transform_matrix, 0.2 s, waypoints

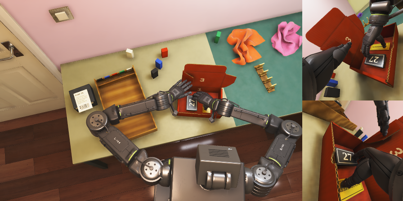R 467 -3 29, 11 14 -98, 60 78 18, 76, tips 13 -5 104, 18 83 105, 4 84 106, -11 84 102, -24 84 88. L 465 112 123, 11 -9 -99, -77 63 -14, 25, tips 47 -87 62, 23 -120 81, 6 -130 85, -15 -122 82, -33 -105 70. Base. Camera 9 157 1448, 30 7 -95, 9 -100 -5
right matrix: -0.790 0.602 0.113 0.467 0.612 0.778 0.140 -0.003 -0.004 0.181 -0.984 0.029; gripper: 0.076; thumb: 0.013 -0.005 0.104; index: 0.018 0.083 0.105; middle: 0.004 0.084 0.106; ring: -0.011 0.084 0.102; little: -0.024 0.084 0.088
left matrix: -0.634 -0.766 0.107 0.465 -0.774 0.628 -0.087 0.112 0.000 -0.138 -0.990 0.123; gripper: 0.025; thumb: 0.047 -0.087 0.062; index: 0.023 -0.120 0.081; middle: 0.006 -0.130 0.085; ring: -0.015 -0.122 0.082; little: -0.033 -0.105 0.070
base: 0.000 0.000 0.000

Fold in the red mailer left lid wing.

right matrix: -0.790 0.606 0.098 0.467 0.614 0.779 0.129 -0.004 0.002 0.162 -0.987 0.018; thumb: 0.016 -0.005 0.104; middle: 0.004 0.084 0.107; little: -0.024 0.083 0.088
left matrix: -0.762 -0.642 0.084 0.457 -0.647 0.755 -0.105 0.137 0.004 -0.135 -0.991 0.124; thumb: 0.047 -0.087 0.063; index: 0.023 -0.121 0.080; middle: 0.004 -0.130 0.083; ring: -0.015 -0.122 0.081; little: -0.034 -0.105 0.070
